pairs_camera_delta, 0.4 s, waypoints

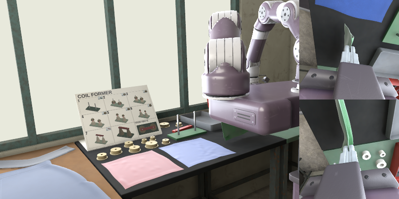R 520 38 1346, 6 98 18, -47 -13 87, 3. L 370 62 1268, 7 98 19, -49 -13 86, 2. Base. Camera 460, -7 -98 -18

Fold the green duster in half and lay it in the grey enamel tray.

R: position x=-2 y=-24 z=-5 rotation rx=-0.2 ry=+0.0 rz=+0.0 grip=+3 | L: position x=-1 y=-24 z=-4 rotation rx=-0.2 ry=+0.0 rz=+0.0 grip=-2
